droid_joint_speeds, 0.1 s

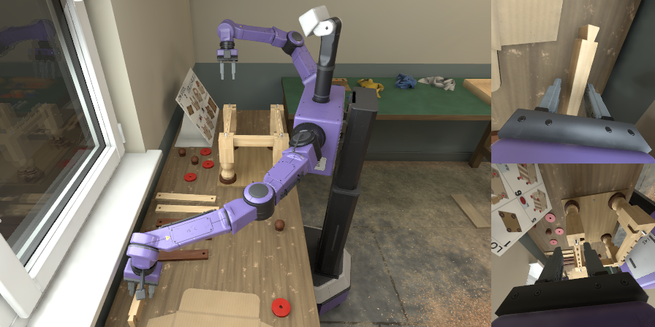R joints 138 41 62 81 110 114 73, 491 -166 342, -13 41 -90, -95 -31 0, 40. L joints 70 75 110 39 -62 -88 -87, 461 757 30, 22 6 -97, 94 25 23, 46. Torso joints 686. Base. Camera 14 1183 897, 22 -77 -60, -96 -28 0

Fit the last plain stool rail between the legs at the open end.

[-0.01, -0.01, 0.00, -0.02, 0.00, 0.00, -0.01, 0.57, 0.05, -0.13, 0.01, -0.22, 0.01, -0.10, -0.05, 0.92, 0.000, 0.000, 0.000, 0.00]
